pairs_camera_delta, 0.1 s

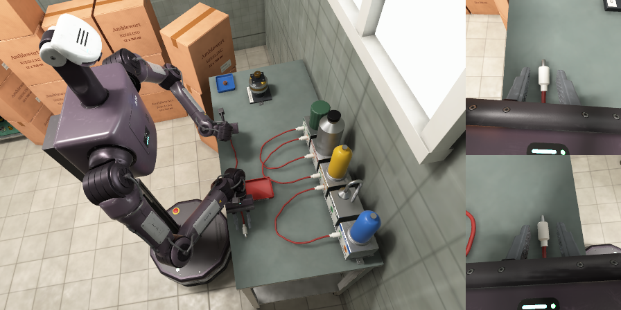R 43 284 1196, 17 96 24, -98 17 3, 38. L -25 -137 1475, 5 -19 98, 99 -12 -8, 38. Base. Camera 1198, -13 -53 -84

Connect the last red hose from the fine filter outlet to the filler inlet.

R: position x=+3 y=+11 z=+13 rotation rx=+0.1 ry=-0.1 rz=-0.1 | L: position x=+3 y=+6 z=+16 rotation rx=-0.1 ry=+0.2 rz=+0.0 | base forward=+0 left=+0 turn_left=+0.0
